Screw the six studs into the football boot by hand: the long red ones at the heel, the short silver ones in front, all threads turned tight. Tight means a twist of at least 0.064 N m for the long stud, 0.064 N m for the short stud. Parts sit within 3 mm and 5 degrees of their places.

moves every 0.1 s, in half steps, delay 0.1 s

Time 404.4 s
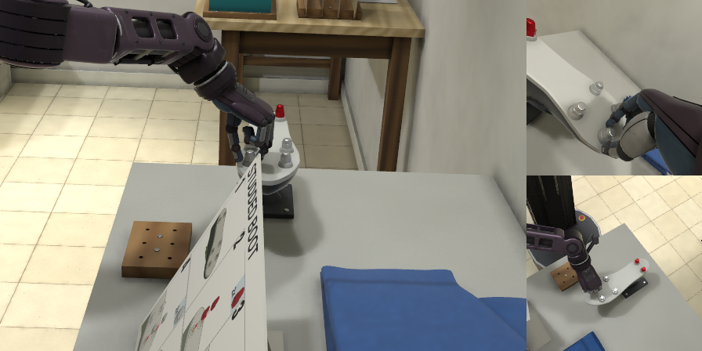C525 R499635548500600500600500500009t506524605i520553606m505538558r492534553l482533548e433574497

Rt502510499i500491498
Rt509513498i495487496
Rt511513497i493486495
Rt512508499i495490497
Ri495490496
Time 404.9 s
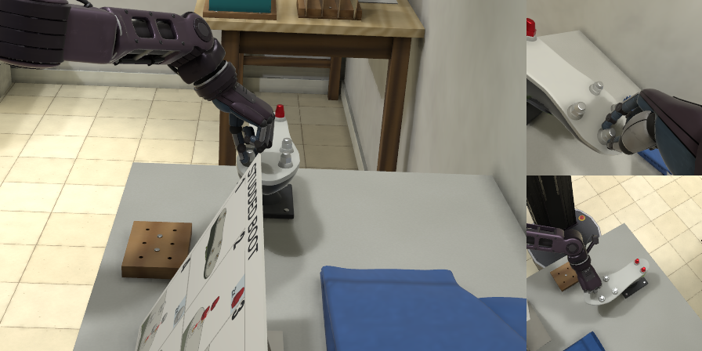C525 R499635548500600500600500500000t504531604i521547606m505538558r492534553l482533548e433574497

Rt512510498
Rt511511496
Rt510513495i497487494
Ri497487494
Rt509515495i497486494
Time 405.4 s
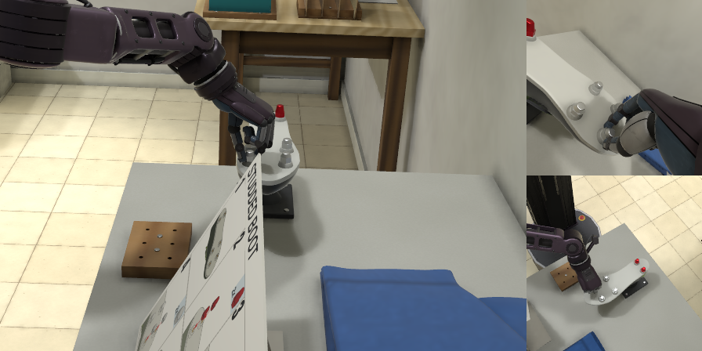C525 R499635548500600500600500500003t509528605i518549606m505538558r492534553l482533548e433574497

hold
hold
Rt502498500i498502500
Rt501495500i498505500
hold
